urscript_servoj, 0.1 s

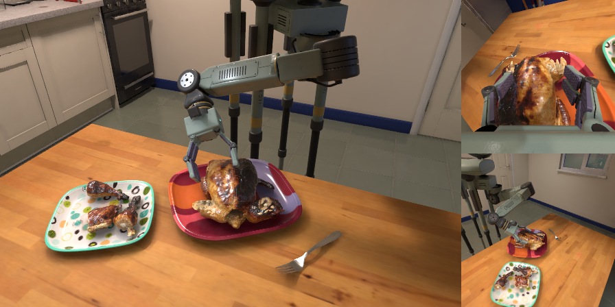R joints 21 111 100 116 -60 -110 77, 527 -449 106, 84 -7 -53, -29 -89 -35, 90. Torso joints 547. Camera 1151 -651 573, -78 30 -54, 36 93 0
servoj([0.3719, 1.9343, 1.7502, 2.0197, -1.0489, -1.9147, 1.3441])
rq_move(64)
set_torso([0.547])

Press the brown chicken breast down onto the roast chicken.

servoj([0.4205, 1.9185, 1.7441, 1.9517, -1.0627, -1.9135, 1.3643])
